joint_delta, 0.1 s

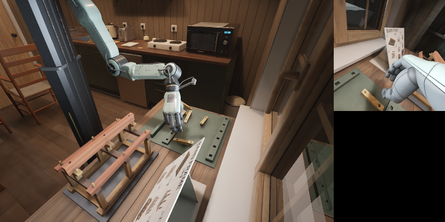R joints 26 21 79 -36 -81 84, 581 -379 101, 21 -10 -97, -28 -96 3, 34, tips 20 30 148, 31 83 150, 8 83 150, -14 48 80. Torso joints 776. Base. Camera 533 -960 594, -1 82 -57, 100 1 -2

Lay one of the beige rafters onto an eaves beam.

R470539382471509635500t500500500r500500500 B500500500
